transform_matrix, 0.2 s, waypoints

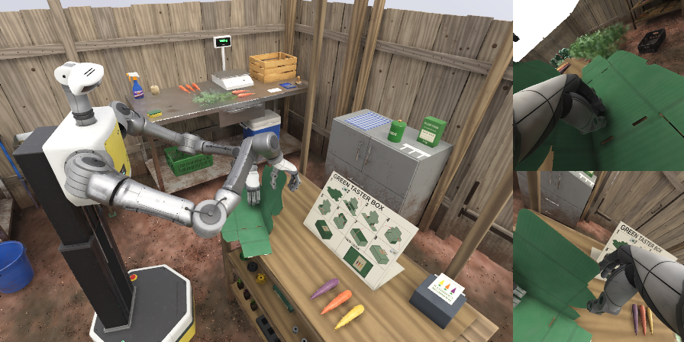R 745 -129 1096, -15 -3 -99, 99 3 -15, 58, tips 13 14 134, 25 87 135, 6 88 135, -12 88 131. L 642 35 893, 0 -11 -99, 2 99 -11, 11, tips 16 -37 134, 24 -65 135, 7 -65 135, -12 -66 131. Base. Camera 443 -1024 1822, 17 80 -57, 98 -21 0
right matrix: -0.035 0.988 -0.147 0.745 0.999 0.032 -0.027 -0.129 -0.022 -0.148 -0.989 1.096; gripper: 0.058; thumb: 0.013 0.014 0.134; index: 0.025 0.087 0.135; middle: 0.006 0.088 0.135; ring: -0.012 0.088 0.131
left matrix: -1.000 0.025 0.000 0.642 0.024 0.994 -0.109 0.035 -0.003 -0.109 -0.994 0.893; gripper: 0.011; thumb: 0.016 -0.037 0.134; index: 0.024 -0.065 0.135; middle: 0.007 -0.065 0.135; ring: -0.012 -0.066 0.131
base: 0.000 0.000 0.000

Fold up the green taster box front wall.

right matrix: -0.030 0.998 -0.063 0.723 1.000 0.030 0.000 -0.165 0.002 -0.063 -0.998 1.087; thumb: 0.012 0.013 0.134; middle: 0.006 0.089 0.135; ring: -0.012 0.089 0.131
left matrix: -1.000 0.026 -0.004 0.642 0.026 0.992 -0.120 0.034 0.001 -0.120 -0.993 0.880; gripper: 0.018; thumb: 0.015 -0.032 0.136
